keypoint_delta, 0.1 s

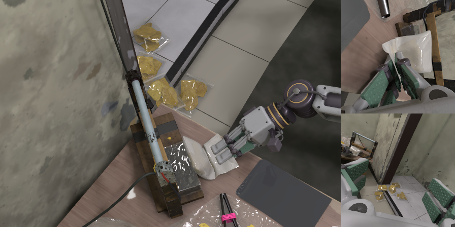R 400 825 1166, -93 7 -35, -35 -12 93, 112. L 11 1067 568, -83 46 -32, -44 -89 -14, 2. Camera 1091, -9 84 54, 99 11 0

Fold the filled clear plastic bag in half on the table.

R500500500500500500500500500 L497499499502504501498496500
